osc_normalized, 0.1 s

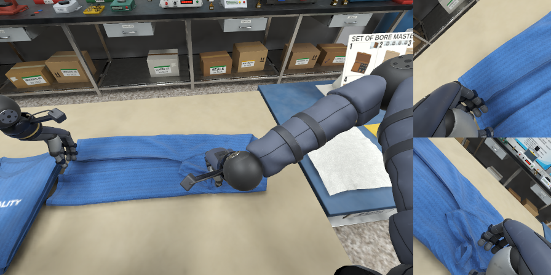R 400 -65 57, 2 0 -100, 99 17 2, 41, tips 15 19 124, 21 75 125, 4 75 125, -13 76 122, -27 78 110. L 496 379 74, -37 -1 -93, -93 -1 37, 24, tips 15 -27 125, 21 -66 126, 4 -66 125, -12 -67 122, -28 -69 109. Base. Head -7 49. Camera 128 -9 544, 66 -8 -75, -12 -99 0

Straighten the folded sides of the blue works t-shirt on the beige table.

[-0.003, 0.010, 0.002, -0.001, -0.002, 0.086, 0.14, 0.000, 0.000, 0.000, 0.000, 0.000, 0.000, 0.000, 0.000, 0.000, 0.000, 0.000, 0.000, 0.000, 0.000, 0.000, 0.000, 0.000, 0.000, 0.000, 0.000, 0.000, 0.49, 0.000, 0.000, 0.000, 0.000, 0.000, 0.000, 0.000, 0.000, 0.000, 0.000, 0.000, 0.000, 0.000, 0.000, 0.000, 0.000, 0.000, 0.000, 0.000, 0.000]
